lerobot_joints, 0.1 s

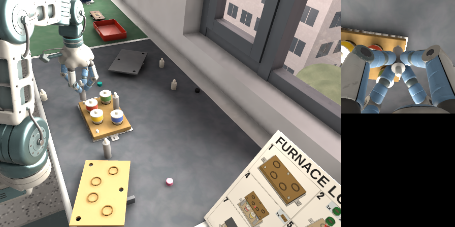R joints 49 -103 10 104 0 66 1, 381 162 101, 0 0 -100, 60 80 0, 17, tips 0 -18 156, 18 0 157, 0 18 157, -18 0 157. Torso joints 586. Base. Camera 245 -673 667, 40 65 -64, 88 -48 6
{"j1.pos": 49.4, "j2.pos": -102.9, "j3.pos": 10.3, "j4.pos": 103.9, "j5.pos": -0.2, "j6.pos": 65.8, "j7.pos": 0.8, "grip.pos": 10, "thumb_x.pos": 0.0, "thumb_y.pos": -17.8, "thumb_z.pos": 156.3, "index_x.pos": 18.0, "index_y.pos": 0.0, "index_z.pos": 156.7, "middle_x.pos": 0.0, "middle_y.pos": 17.7, "middle_z.pos": 157.2, "ring_x.pos": -17.5, "ring_y.pos": 0.0, "ring_z.pos": 156.9, "t1.pos": 586.4, "forward.pos": 0.0, "left.pos": 0.0, "turn_left.pos": 0.0}

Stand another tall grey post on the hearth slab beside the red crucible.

{"j1.pos": 49.7, "j2.pos": -103.2, "j3.pos": 10.5, "j4.pos": 104.6, "j5.pos": -0.2, "j6.pos": 64.6, "j7.pos": 1.1, "grip.pos": 1, "thumb_x.pos": 0.0, "thumb_y.pos": -8.1, "thumb_z.pos": 151.5, "index_x.pos": 2.2, "index_y.pos": 0.0, "index_z.pos": 148.7, "middle_x.pos": 0.0, "middle_y.pos": 1.0, "middle_z.pos": 148.3, "ring_x.pos": -0.8, "ring_y.pos": 0.0, "ring_z.pos": 148.0, "t1.pos": 586.4, "forward.pos": 0.0, "left.pos": 0.0, "turn_left.pos": 0.0}
